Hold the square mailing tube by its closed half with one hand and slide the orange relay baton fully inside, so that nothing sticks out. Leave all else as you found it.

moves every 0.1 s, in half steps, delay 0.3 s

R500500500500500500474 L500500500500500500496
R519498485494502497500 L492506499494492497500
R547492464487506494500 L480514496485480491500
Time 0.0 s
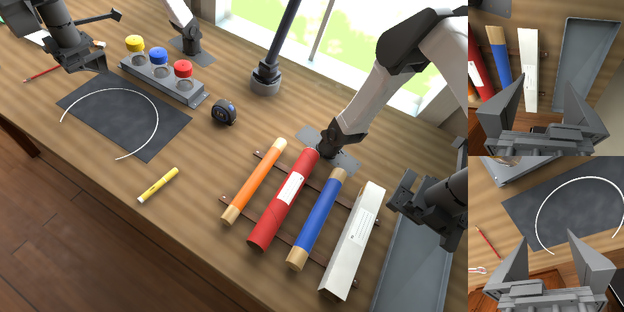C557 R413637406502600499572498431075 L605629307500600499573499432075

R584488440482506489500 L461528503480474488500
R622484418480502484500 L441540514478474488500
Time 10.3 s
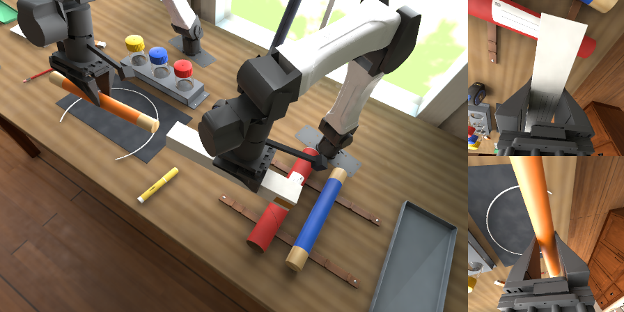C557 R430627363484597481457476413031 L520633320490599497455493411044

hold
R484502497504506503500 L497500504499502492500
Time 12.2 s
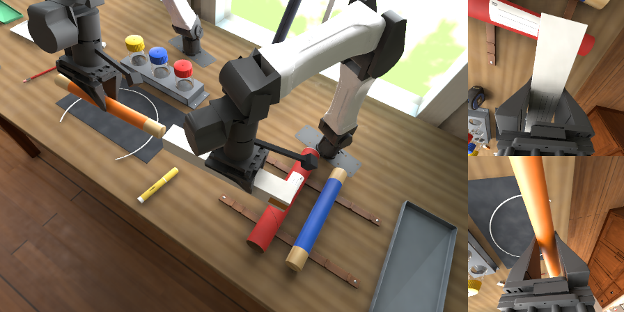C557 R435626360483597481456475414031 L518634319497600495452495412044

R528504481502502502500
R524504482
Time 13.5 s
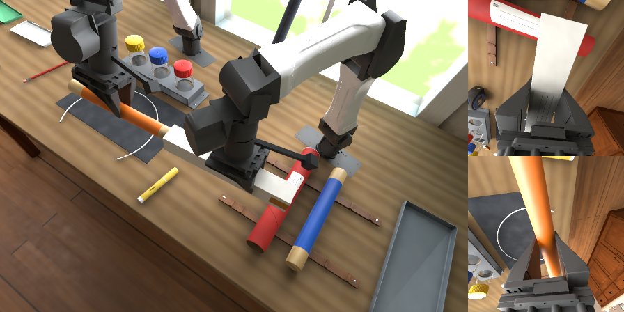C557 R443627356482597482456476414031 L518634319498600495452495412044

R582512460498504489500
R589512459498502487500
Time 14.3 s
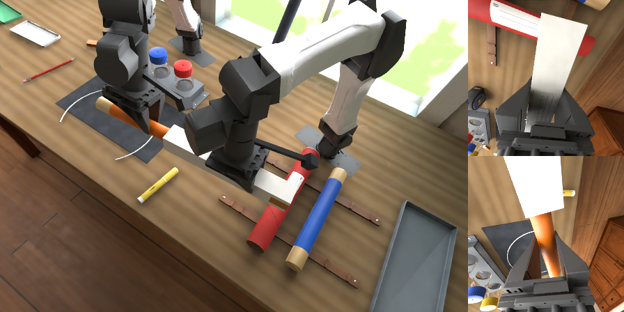C557 R462629347487597479456476414031 L518634319498600495452495412044

hold
hold
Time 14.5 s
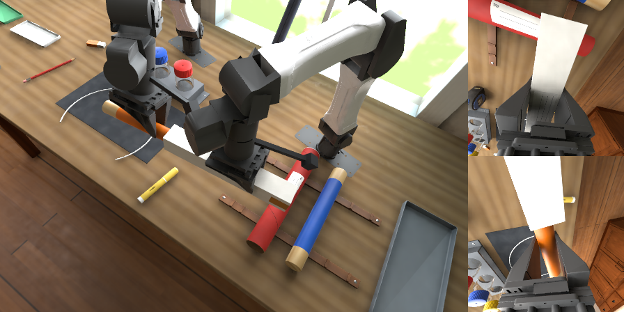C557 R465630346488597479455476414031 L518634319498600495452495412044

hold
hold
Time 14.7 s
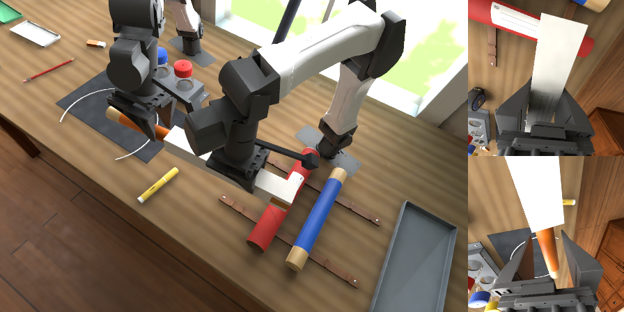C557 R466630345489597479455476414055 L518634319499600495452495412044

R499494492490492486500
R483486495480484476500
R454482508471480466500
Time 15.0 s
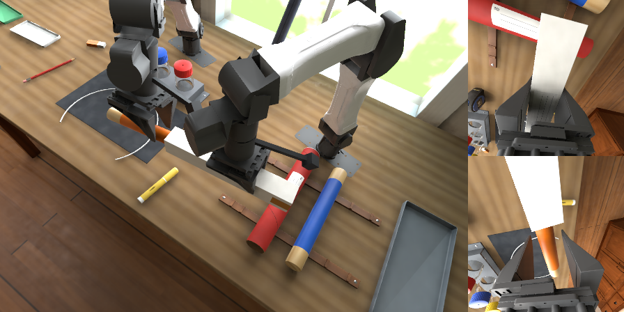C557 R466630345489597479455476414055 L519634319500600495452495412044

R426476525465478459500
R407460530459482458500
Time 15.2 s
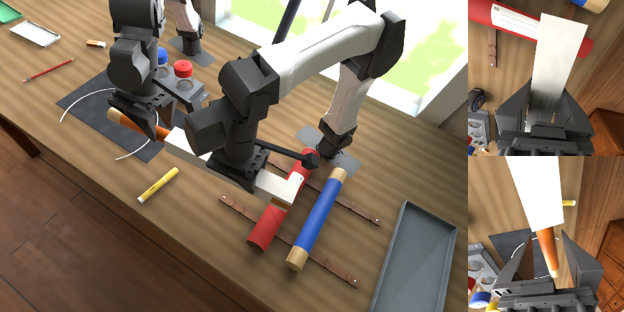C557 R467630345491597478455476414055 L519634319500600495452495412044

R405458530456482460500
R416478528462484463500
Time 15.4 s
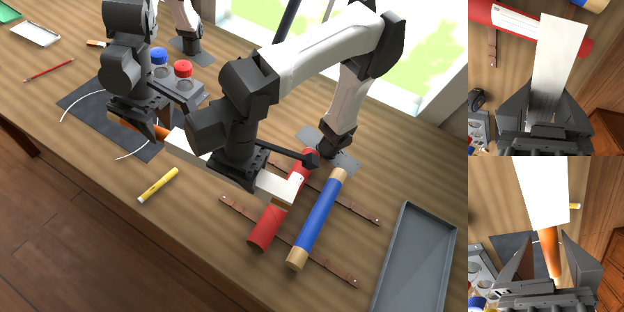C557 R463633347499598478455480413055 L519634319500600494452495412044

R428504528471484466494
R443516524478488474500
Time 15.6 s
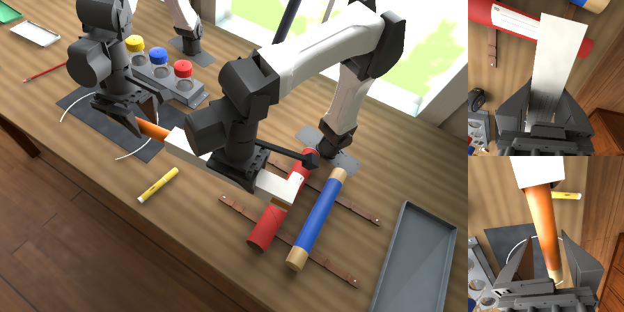C557 R454633351509596473453480414055 L519634319500600494452495412044

R460516517483490481494
R476518508488490486500
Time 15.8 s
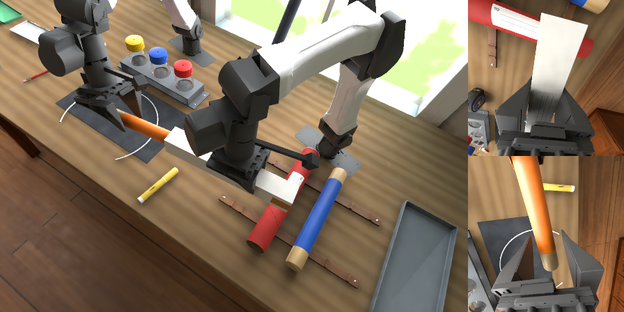C557 R448633353515593468452478415055 L519634319500600494452495412044

R486518501492492490494
hold
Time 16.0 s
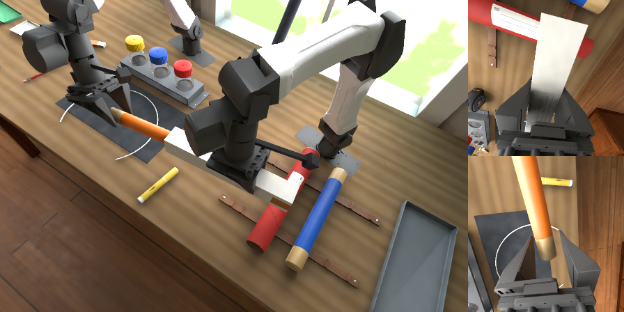C557 R440634357523590463451478416045 L519634319500600494452495412044

R497522495497494493494
hold
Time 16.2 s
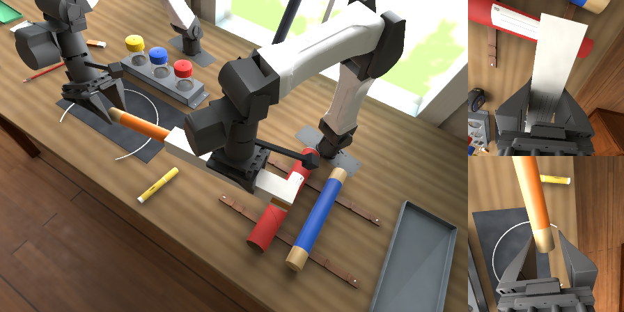C557 R438633358525589461451477416039 L519634319500600494452495412044

R497520495499498496494
hold
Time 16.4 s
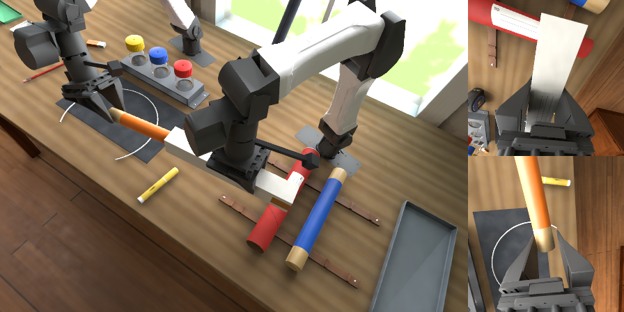C557 R438633358526588461452476415033 L519634319500600494452495412044

R495518495
R497514495500500498500
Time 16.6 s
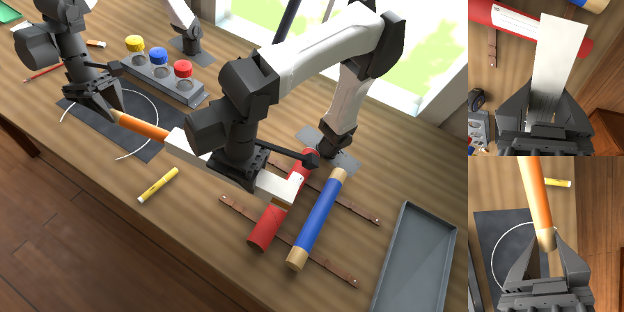C557 R438634358527588461453476415032 L519634319500600494452495412044

R503496496503502505494
R511476498506504511500
R516462493505506515500
R519448487507508519500
R529442477502508521500
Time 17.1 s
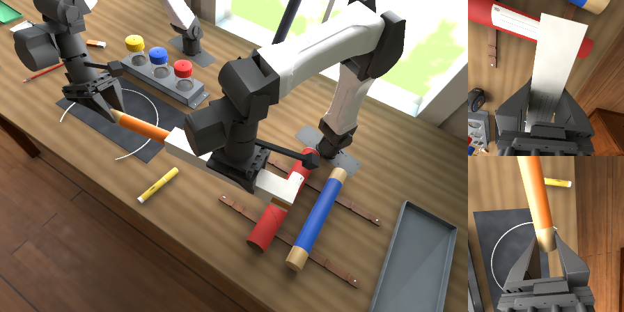C557 R439634358527588461453476415031 L519634319500600494452495412044

R537442472
R553456467498508512500
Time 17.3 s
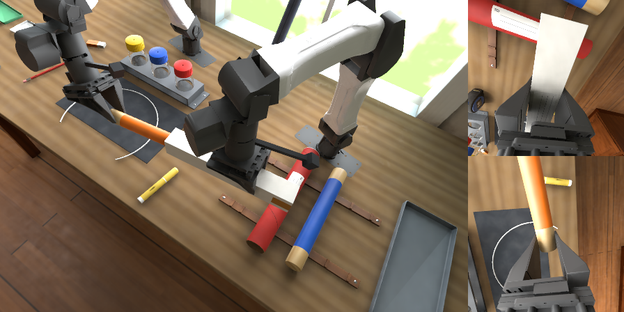C557 R440633357525589462453477415031 L519634319500600494452495412044

R563470465
R569482455
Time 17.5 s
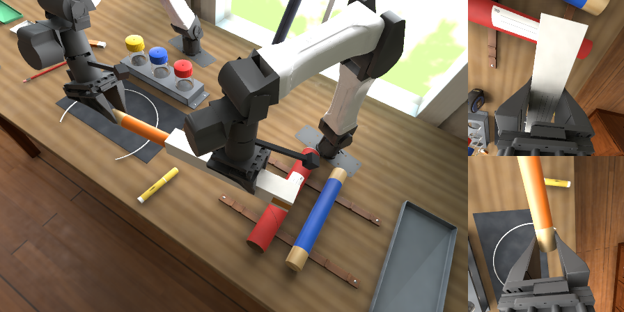C557 R442631355521591463454476415031 L519634319500600494452495412044

R571486446
R571490442493504507500
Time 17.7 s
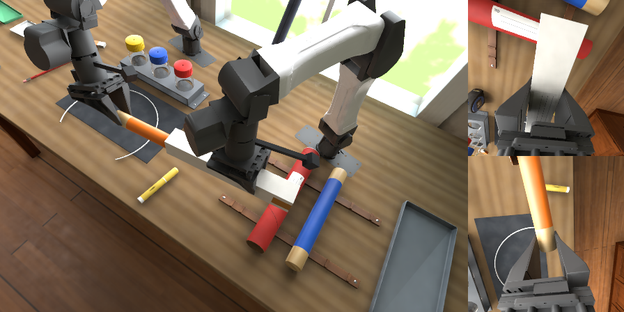C557 R446630353519591464454476415031 L519634319500600494452495412044

R569492441
R561494444493502505500
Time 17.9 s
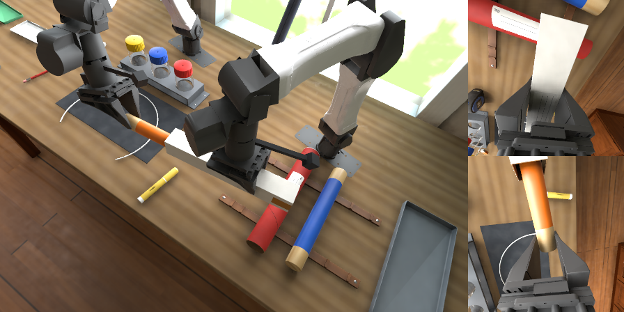C557 R452630351520592465453478414031 L519634319500600494452495412044

R552498448
R537500454
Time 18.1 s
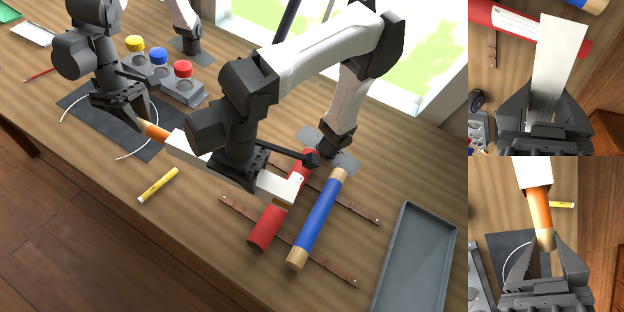C557 R458630348519592465454477414031 L519634319500600494452495412044

R525502462494504501517
R514502468
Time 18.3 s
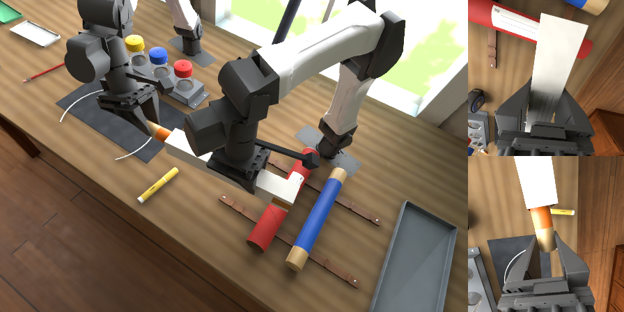C557 R462629347519592465455476414031 L519634319500600494452495412044

hold
R500502476
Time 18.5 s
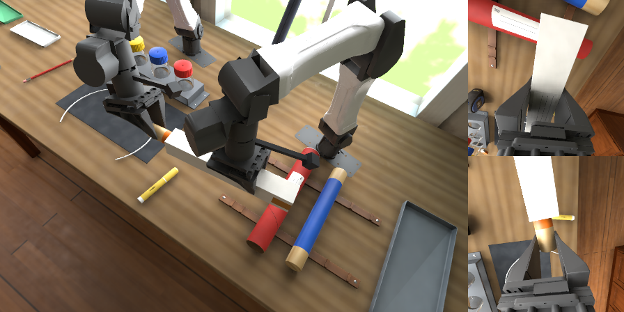C557 R467629344519592465455476414031 L519634319500600494452495412044

hold
hold
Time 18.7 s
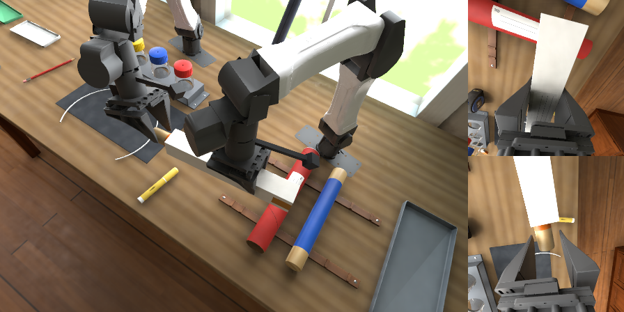C557 R468629344519591464455476414048 L519634319500600494452495412044

R485498491489496496500
R471496503484490487500
R450502518481488482500
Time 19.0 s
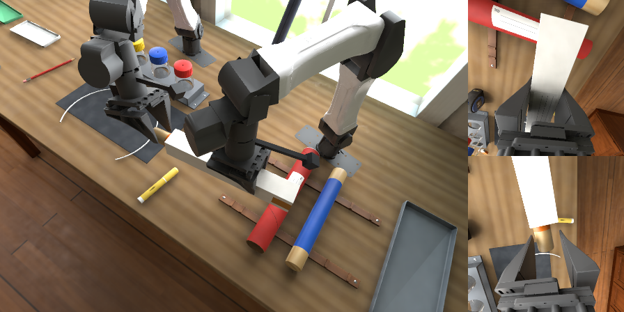C557 R468629343519591464454475414048 L519634319500600494452495412044

R437510532483490479500
R436506531485494481500
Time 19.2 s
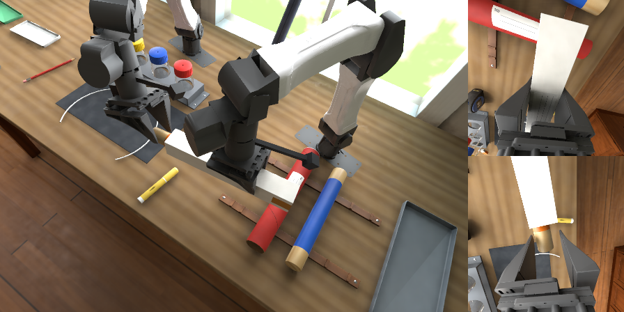C557 R467629343519591463454475415048 L519634319500600494452495412044

R452496520484496487460
R485484503485496493460
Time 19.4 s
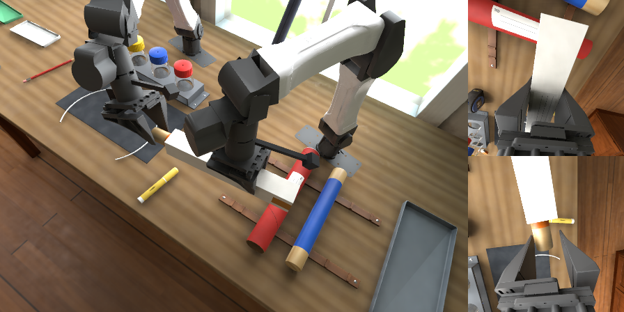C557 R464632344524590463454476414048 L519634319500600494452495412044

R512482492488496498460
R526480482490496500480
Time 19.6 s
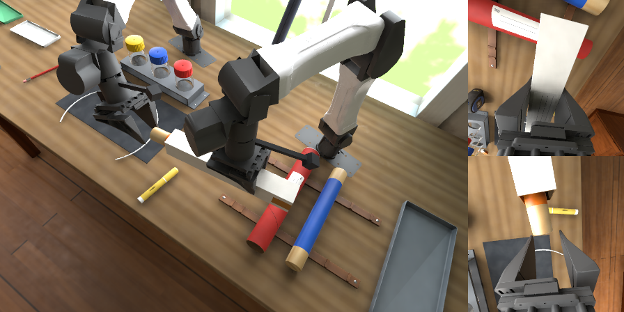C557 R457636348528589463452480415048 L519634319500600494452495412044

R531480477
R537480472490498500500
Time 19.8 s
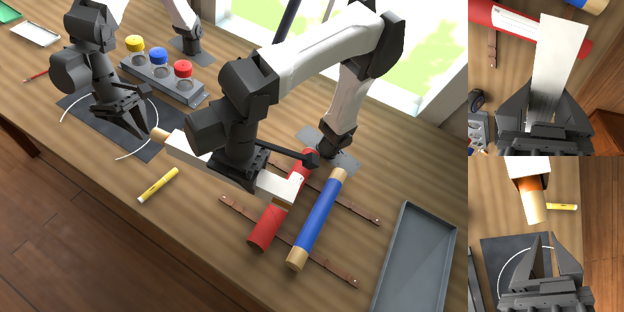C557 R455637348529588462452479415020 L519634319500600494452495412044

R539478464488500498500
R545472461487500492500
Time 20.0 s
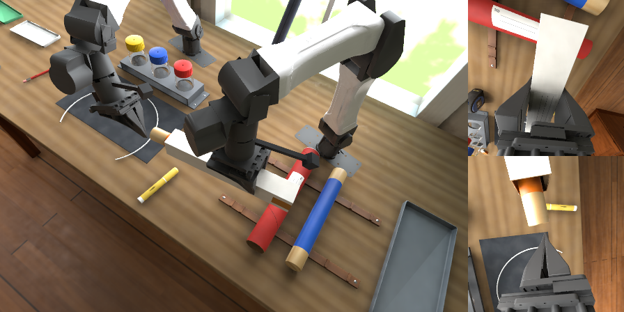C557 R456637348530588462452479415000 L519634319500600494452495412044

R554468459486498487500
R560466460486496485500
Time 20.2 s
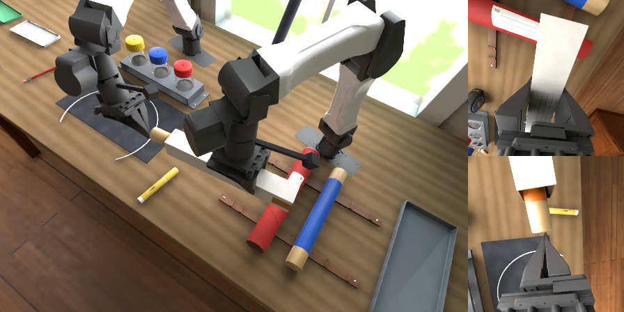C557 R459636347530587462454479414000 L519634319500600494452495412044

R562468458
R554474457487498492500
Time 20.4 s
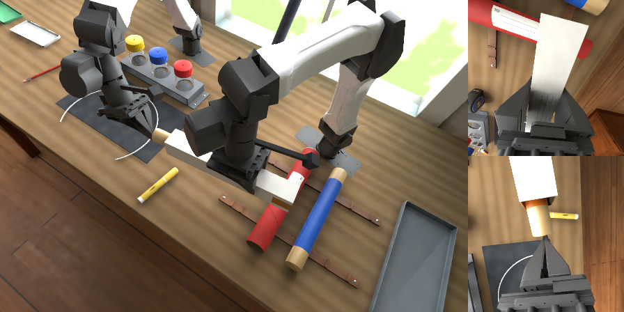C557 R462636345531587461453478414000 L519634319500600494452495412044

R544482459491500496500
R537490462492500499500
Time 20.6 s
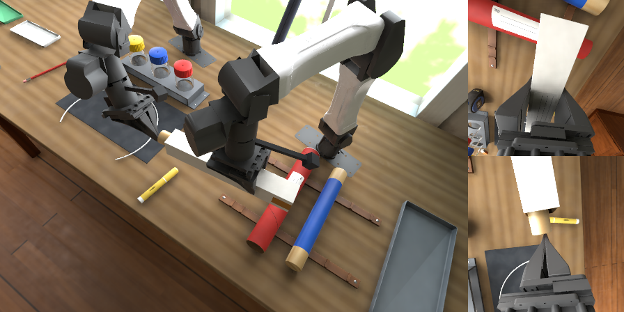C557 R465635344533586461453479414000 L519634319500600494452495412044

R530492467494500501500
hold
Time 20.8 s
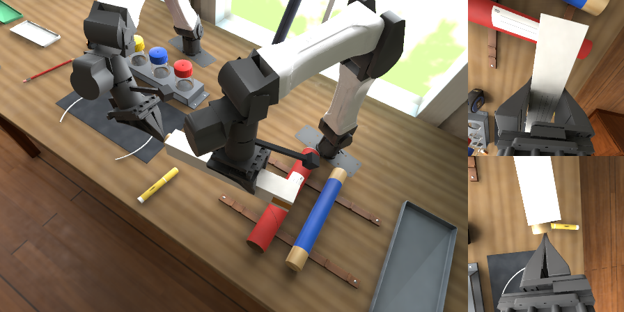C557 R469634343535585460454478414000 L519634319500600494452495412044

R510502477
R494500499496498497500
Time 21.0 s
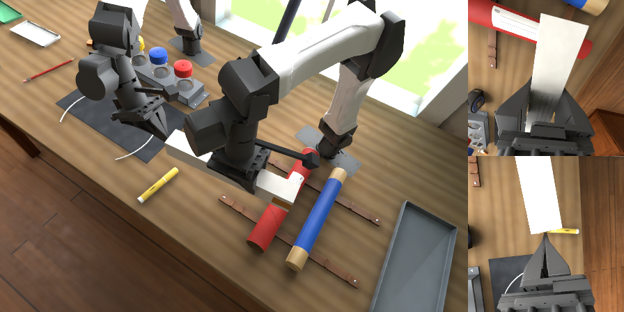C557 R472633342535584459454478414000 L519634319500600494452495412044

R482496521499494496500
R464494532497494493500
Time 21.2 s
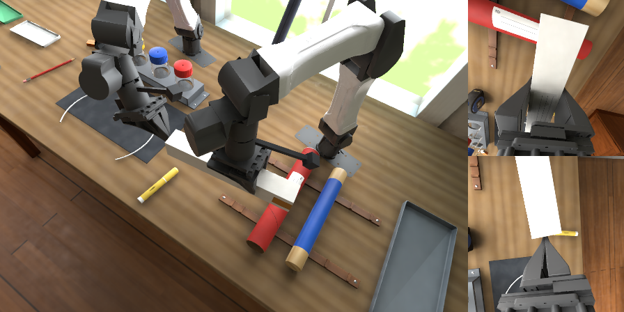C557 R473632341535584459454477414000 L519634319501600494452495412044

R452492540
R444492543499498496500
R451486538
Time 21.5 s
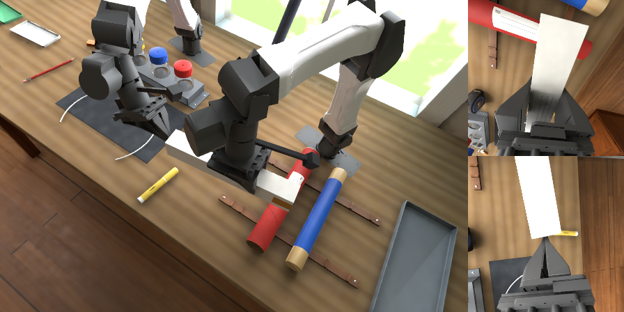C557 R472632341535584459454477414000 L519634319501600494452495412044

R468480533
R485478528498496498500
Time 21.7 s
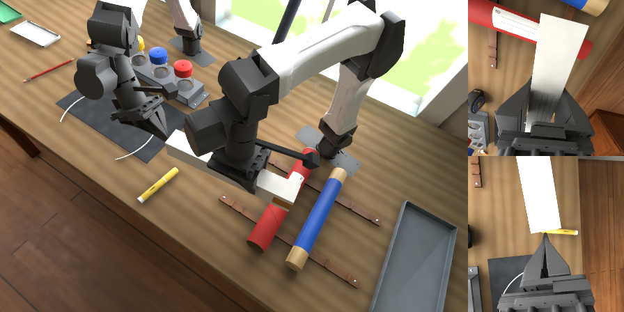C557 R469633342536584459454477414000 L519634319501600494452495412044

R495478526
hold
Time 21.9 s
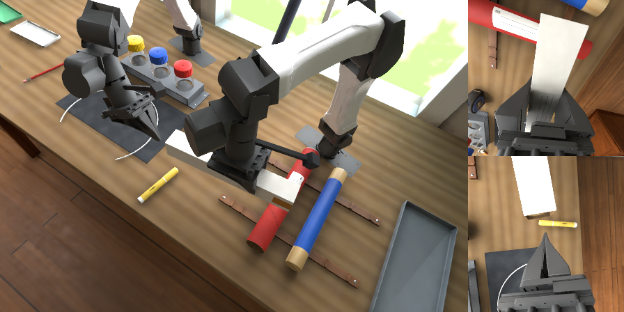C557 R463634344536584458453477415000 L519634319501600494452495412044

hold
hold
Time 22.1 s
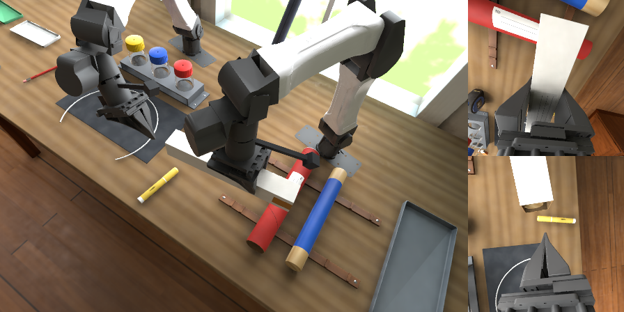C557 R461634345536584458453477415000 L519634319501600494452495412044

R490484535511498504540 L506498499501486506500
R473486548527498511540 L525498494500472510500
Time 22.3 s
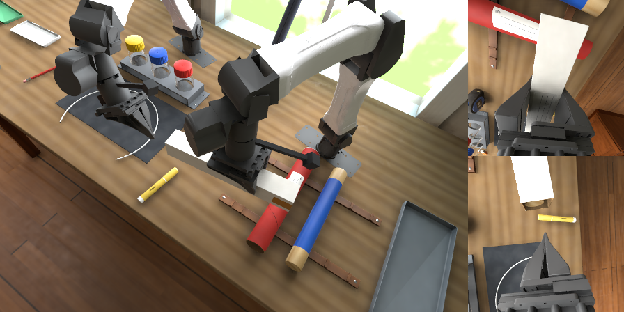C557 R460634346536584459454477414000 L519634319501600494452495412044

R450466554535500520540 L552500493500458510500
R429442544533500530540 L576502493500448510500
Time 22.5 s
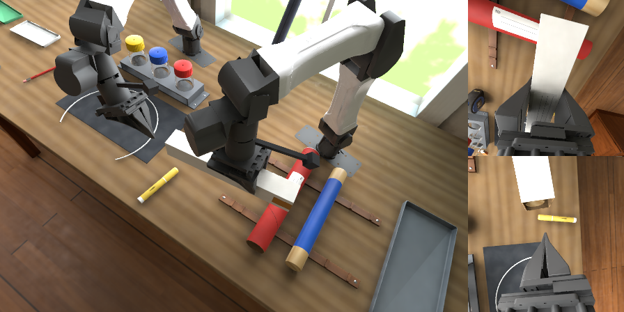C557 R461634346536584459454478414000 L519634319501600494452495412044

R425442533529500534529 L585496493500442512500
R436464537525500529500 L583492492498442514500
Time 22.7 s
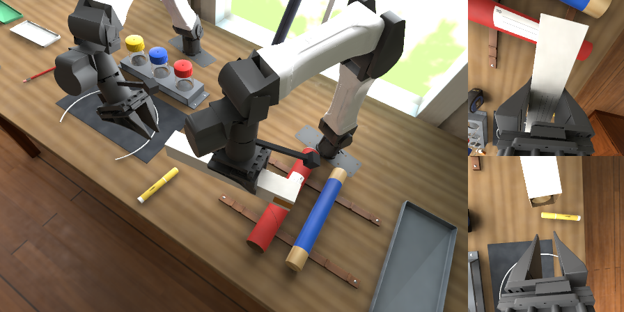C557 R460634349536586463455482413038 L520635318501600494456495410044

R456480543522502522500 L578494494498442514500
R472484544518500515500 L576498493498442514500
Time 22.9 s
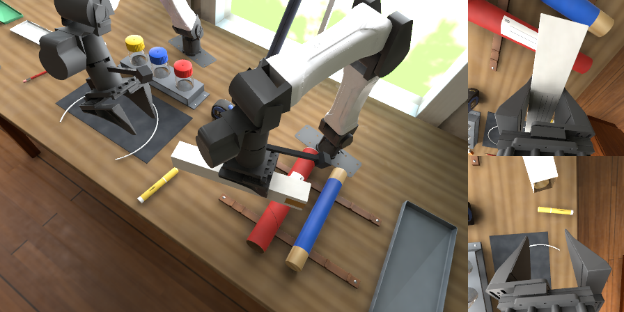C557 R455625348528589463455478413075 L527636318503600495467496406044

R482490533514500511500 L576502495498444512500
R486494522509500508500 L576502493496444511500
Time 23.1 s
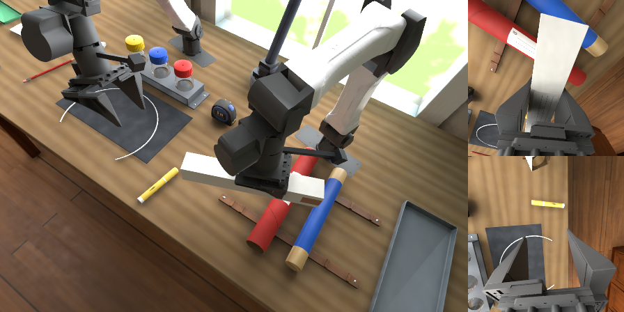C557 R450619349521591464456476413075 L535635317502600495481496402044

L578502494496444511500
L579502492496444511500
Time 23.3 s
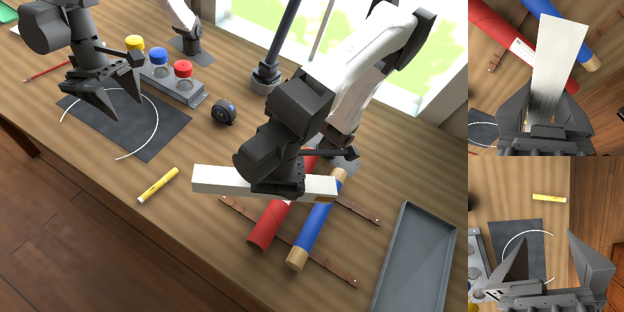C557 R449618351519593467457477413075 L540635316502600495491495401044

L577502491496444511500
R490508510 L575504491494444511500
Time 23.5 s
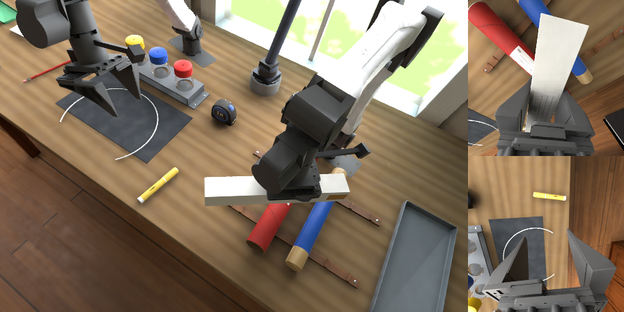C557 R449616352517593468457477412075 L548636316503600496507495400044

L573504491494446511500
L574504493494446509500
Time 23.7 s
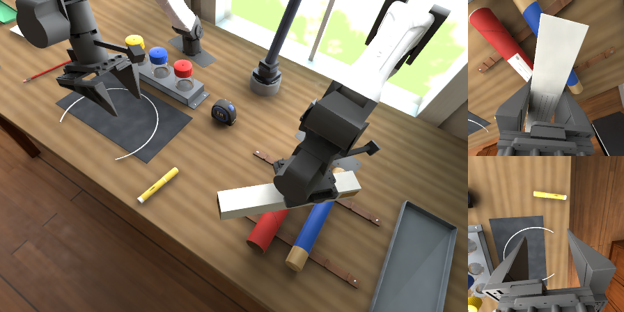C557 R448616352516593468457478412075 L555636315503600496521495402044

L577504491492446509500
L579504490492444509500
